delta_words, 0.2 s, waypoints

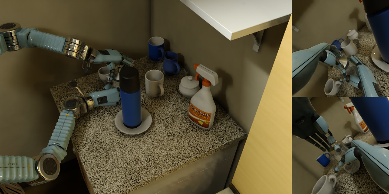R -130 897 1004, 9 18 98, 99 -7 -8, 58, tips 16 53 129, 25 128 127, 6 129 127, -11 132 123, -28 136 106. L -124 842 982, -1 100 0, -87 -1 -49, 55, tips 16 -55 128, 25 -127 127, 7 -127 127, -12 -122 123, -28 -124 106. Camera 956, -1 70 71, 100 1 0

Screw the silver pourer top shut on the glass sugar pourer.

R down 1 away 1 tipaway 0 close 15t499514499i499487499m500491499r500495500l500499500 L left 1 down 2 away 1 cw 21 close 15t501484499i499515499m500508499r500500500l500500500
